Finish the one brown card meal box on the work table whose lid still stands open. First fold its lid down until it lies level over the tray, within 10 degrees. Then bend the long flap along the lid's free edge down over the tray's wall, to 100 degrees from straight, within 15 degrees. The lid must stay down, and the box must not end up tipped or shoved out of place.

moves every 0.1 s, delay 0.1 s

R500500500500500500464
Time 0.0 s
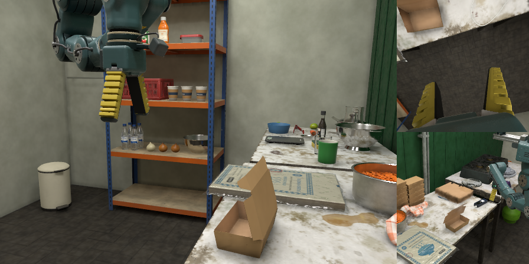C509 R463515400500600500471500404092e427480461

R507502502500496500500
R517505504500489500500
R528508506500482500500
R536511508500477500500
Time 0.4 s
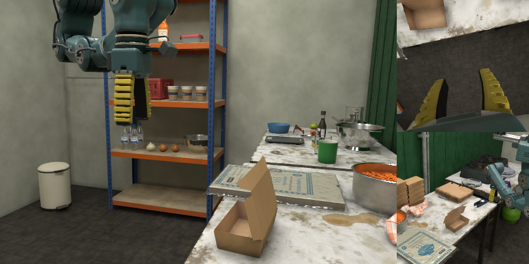C509 R468517401500600500481500402060e429480461

R541513509500474500500
R542513509500473499500
R542513509500473499500
R541514509500473499500
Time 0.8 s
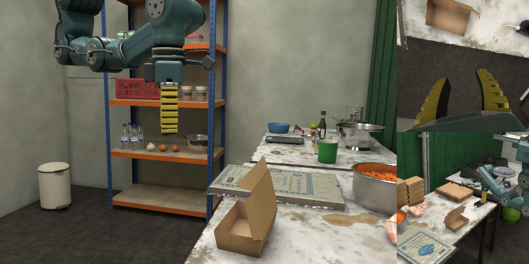C509 R485522405500600500520500402056e436481460

R541514509500473499500
R541514509500473499500
R541515509500473499500
R541515509500473499500
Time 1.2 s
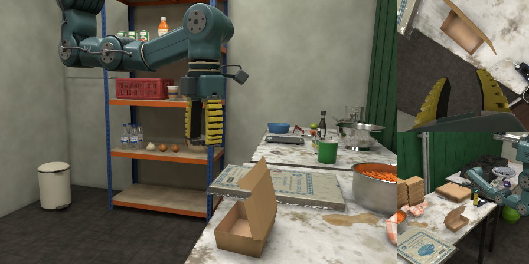C509 R502528409500600500557501418056e446480458

R541515509500473499500
R541515509499473499500
R536514508499477499500
R528512506500482499500
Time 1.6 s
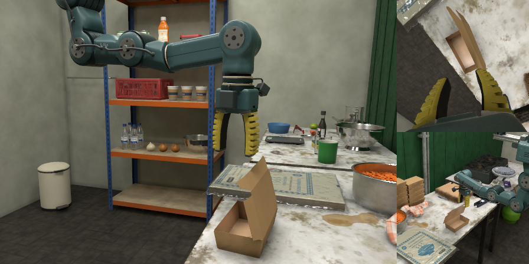C509 R520535413499600500584501446056e458478457

R519508503500488499500
R510504501500493499500
R504502501
hold
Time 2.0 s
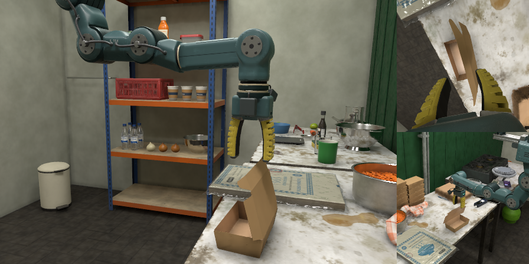C509 R527538415500600500592500461056e465475456

R500500500500500500500
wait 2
R501505500
R503513500
R504520500
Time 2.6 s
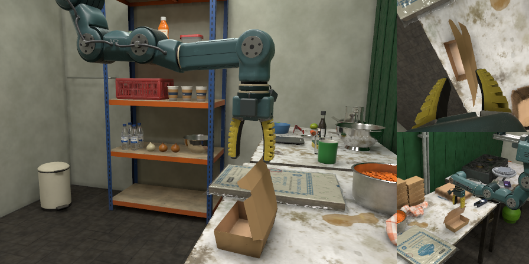C509 R527539415500600500592500461056e465475456

R503524500
R499524501
R495520503
R491516504
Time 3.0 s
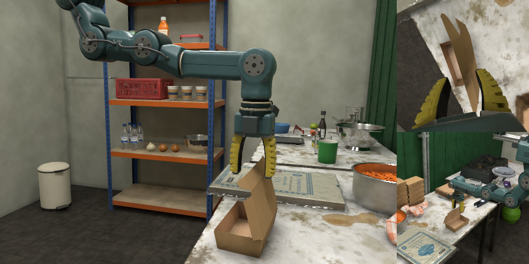C509 R528548415500600500592501461056e467477455

R488512505
R484513506
R482515508500499500500
R482517508
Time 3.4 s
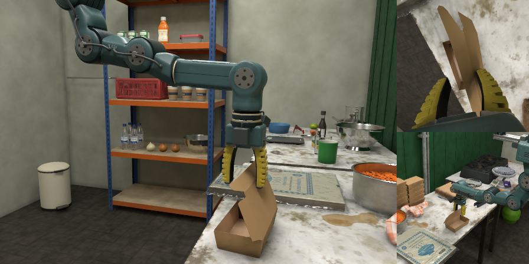C509 R523554417500600500592500461056e462482458

R484519507
R487522505
R491523504
R494522503
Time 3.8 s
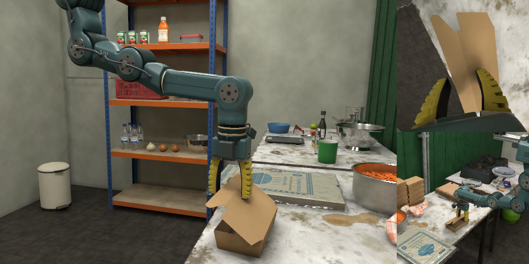C509 R516562420500600500592500462056e455487460

R496520502
R498515501
R500508500
R500503500
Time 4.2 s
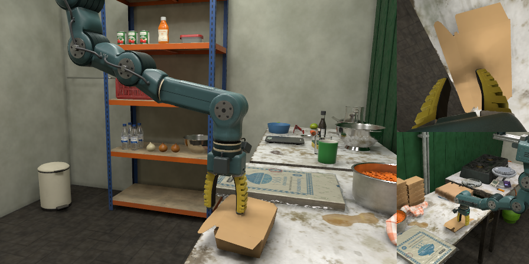C509 R514571421500600500592500462056e455490460

hold
hold
hold
R501500499
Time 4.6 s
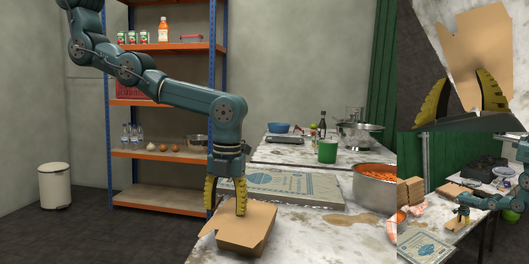C509 R514572421500600500592500462056e455490460

R503499498
R506498497500501500500
R509499496499501498500
R511502495497500495500
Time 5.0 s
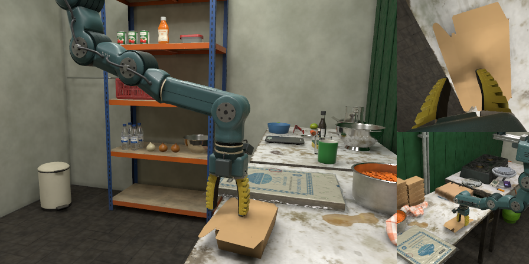C509 R516571420500600500592500461056e457489460

R508506497495500490500
R504508499494500485500
R500510500493500483500
R500509500492500483500
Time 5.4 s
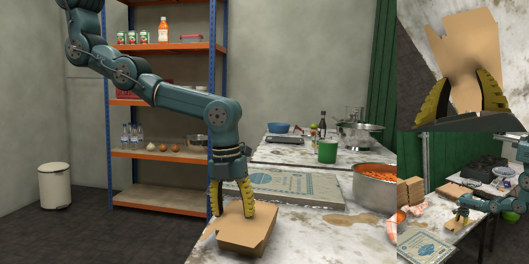C509 R519574419517598493591482462057e452493462

R500507500494500487500
R499505500496500492500
R500504500498500496500
R499503500
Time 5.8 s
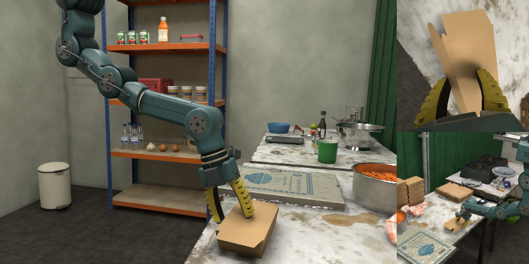C509 R519575419533593485586464464056e441498466

hold
hold
R502502499499500496490
R504501498497500492490
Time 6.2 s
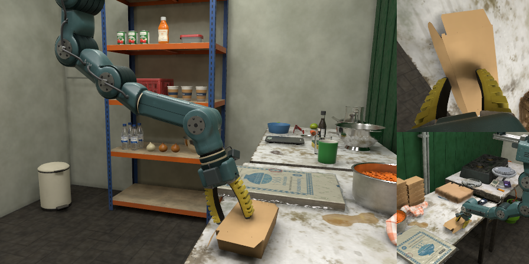C509 R519575419535592485585462464056e440499466

R503501498496500493490
R503501499497500495490
R502501499499500497500
R500502500500500498496
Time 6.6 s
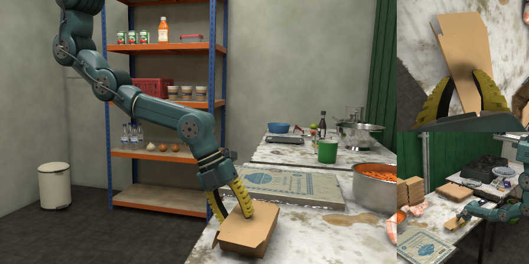C509 R521575418544588481581452466042e437500468

hold
hold
R496495502500500501540
R492487503500500502540
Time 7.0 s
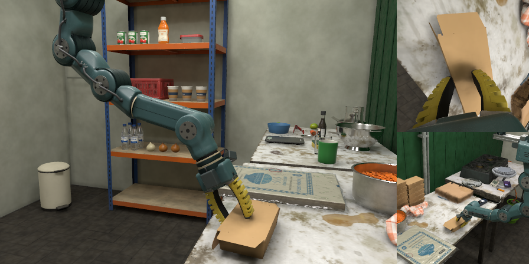C509 R521575418545587481580451466041e436501468

R490476504502500504540
R490466505504500508540
R489459505506500513500
R489458505507500516500
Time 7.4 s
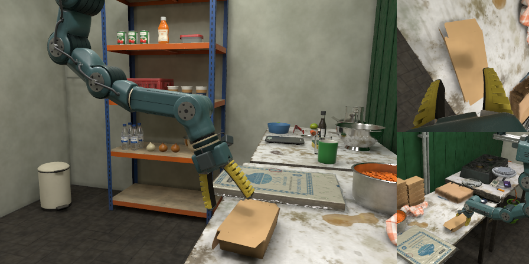C509 R516564420538591484584459464085e433499469

R493468503506500513500
R496482502504500509500
R498493501
R500497500
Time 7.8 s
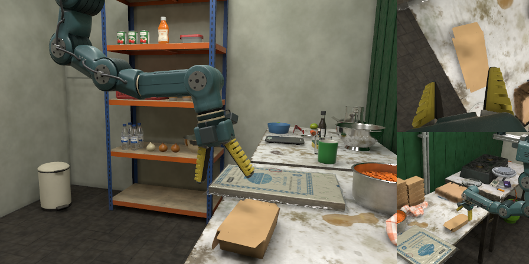C509 R513553421523597490589475462092e437493467

hold
hold
hold
hold
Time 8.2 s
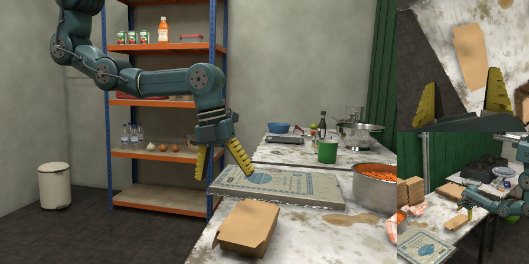C509 R514552421522597491589476462092e438493467

hold
hold
hold
hold
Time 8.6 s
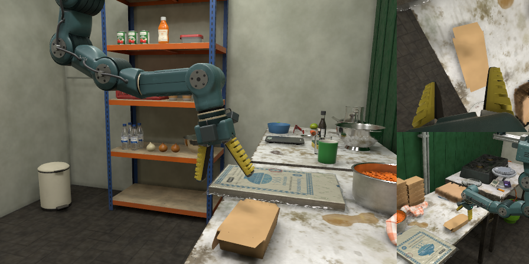C509 R514553421522597491589476462092e438493467

done
